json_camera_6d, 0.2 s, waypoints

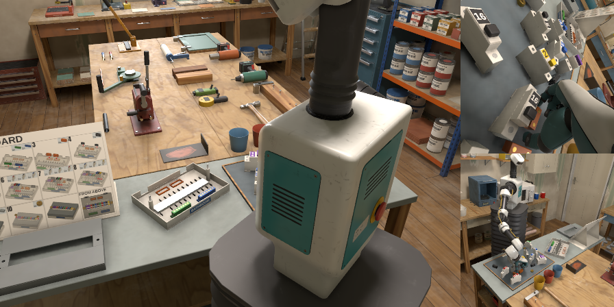R 296 12 1447, 0 71 71, -90 30 -30, 33, tips 15 13 124, 15 80 125, 6 43 74, -10 40 66, -22 39 60. Base. Camera 812, -1 -85 -53
{"arm": {"position": [0.296, 0.012, 1.447], "rotation": [0.428, 0.640, -0.638, -0.904, 0.303, -0.303], "gripper": 0.033, "thumb": [0.015, 0.013, 0.124], "index": [0.015, 0.080, 0.125], "middle": [0.006, 0.043, 0.074], "ring": [-0.010, 0.040, 0.066], "little": [-0.022, 0.039, 0.060]}, "base": [0.000, 0.000, 0.000]}

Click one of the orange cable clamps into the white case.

{"arm": {"position": [0.296, 0.012, 1.447], "rotation": [0.428, 0.641, -0.637, -0.904, 0.303, -0.303], "gripper": 0.015, "thumb": [0.015, 0.026, 0.124], "index": [0.015, 0.068, 0.125], "middle": [0.006, 0.044, 0.074], "ring": [-0.010, 0.040, 0.066], "little": [-0.022, 0.039, 0.059]}, "base": [0.000, 0.000, 0.000]}
